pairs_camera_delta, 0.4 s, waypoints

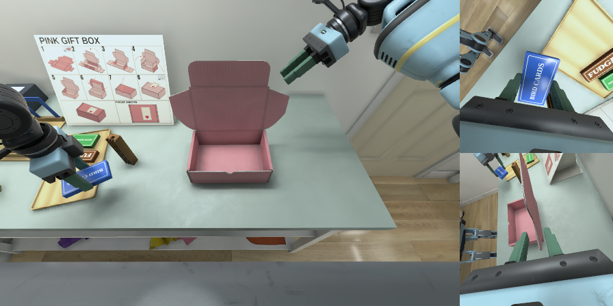R 149 -202 449, -70 51 50, -2 -72 70, 32. L -367 58 437, -1 60 80, -54 -68 50, 57. Base. Head 0 53. Camera 1285, 0 -60 -80

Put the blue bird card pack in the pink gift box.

R: position x=+0 y=+0 z=+0 | L: position x=+159 y=-34 z=+15 rotation rx=-0.2 ry=-13.9 rz=-18.5 grip=-2 | base forward=+0 left=+0 turn_left=+0.0
